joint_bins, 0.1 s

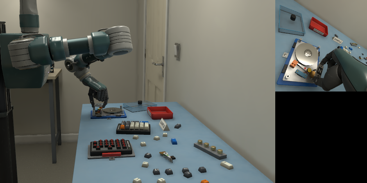R joints 99 1 -108 131 -114 103 -30, 328 72 910, 0 0 -100, 94 -33 0, 21, tips 16 22 124, 16 70 125, 6 45 62, -10 42 56, -22 41 51. Torso joints 665. Base. Camera 296 -1285 1246, 15 97 -20, 99 -15 1

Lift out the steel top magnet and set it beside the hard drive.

133 146 122 134 116 115 107 15 128 128 128 128 128 128 128 128 128 128 128 128 128 128 128 128 128 128 128
